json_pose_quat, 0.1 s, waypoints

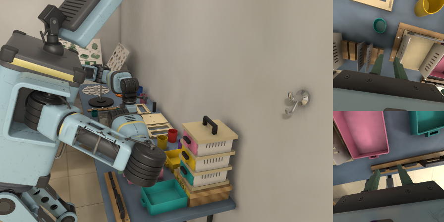R 285 -157 88, -1 0 -100, 0 -100 0, 48. L 399 143 110, 0 0 -100, -1 -100 0, 29. Base. Camera 97 -1061 738, 35 85 -40, 93 -36 6
{"right": {"position": [0.285, -0.157, 0.088], "rotation": [0.002, 1.000, -0.001, -0.003], "gripper": 0.048}, "left": {"position": [0.399, 0.143, 0.110], "rotation": [0.001, -1.000, 0.004, 0.002], "gripper": 0.029}, "base": [0.000, 0.000, 0.000]}

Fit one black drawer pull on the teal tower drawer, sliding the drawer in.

{"right": {"position": [0.262, -0.133, 0.068], "rotation": [0.000, 1.000, 0.000, 0.000], "gripper": 0.049}, "left": {"position": [0.398, 0.196, 0.120], "rotation": [0.000, -1.000, 0.007, 0.000], "gripper": 0.040}, "base": [-0.001, 0.000, 0.000]}
